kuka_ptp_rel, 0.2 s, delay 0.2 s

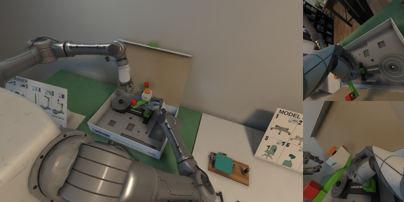R joints 20 39 -39 98 88 -13 34, 637 -95 971, 4 97 -24, 100 -3 1, 18, tips 16 34 133, 25 68 135, 7 68 135, -11 47 60. L joints 72 36 -66 93 103 -76 -96, 624 14 1061, 33 -18 -93, 88 42 23, 18, tips 16 -34 133, 25 -67 135, 7 -68 135, -11 -44 71. Torso joints 874. Base. Camera 19 -368 1678, 65 26 -72, 39 -92 2

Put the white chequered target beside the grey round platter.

R: PTP_REL {A1 -0.02, A2 -0.01, A3 -0.06, A4 0.03, A5 -0.14, A6 0.06, A7 0.09}
R: GRIP(3.6)
L: PTP_REL {A1 -0.70, A2 -5.71, A3 -2.18, A4 -10.48, A5 -1.09, A6 1.96, A7 -9.09}
L: GRIP(20.6)
